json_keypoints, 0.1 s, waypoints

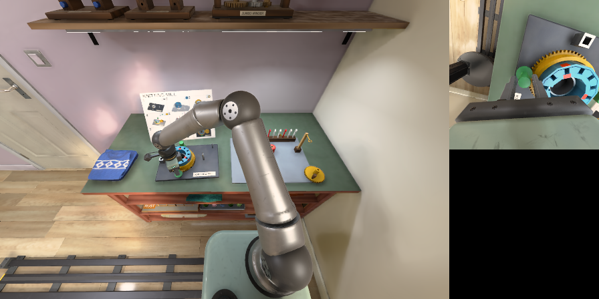R 420 396 71, 0 0 -100, 91 41 0, 33. Base. Head 0 50. Camera 9 150 724, 64 0 -77, 0 -100 0
{"arm": {"points": [419.7, 396.5, 190.9, 395.4, 385.3, 70.9, 444.1, 406.9, 70.9]}, "base": [0.0, 0.0, 0.000], "head": [0.002, 0.873]}

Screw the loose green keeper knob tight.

{"arm": {"points": [420.2, 396.0, 190.5, 407.7, 372.2, 70.5, 433.1, 419.1, 70.4]}, "base": [-0.2, -0.7, 0.001], "head": [-0.003, 0.872]}
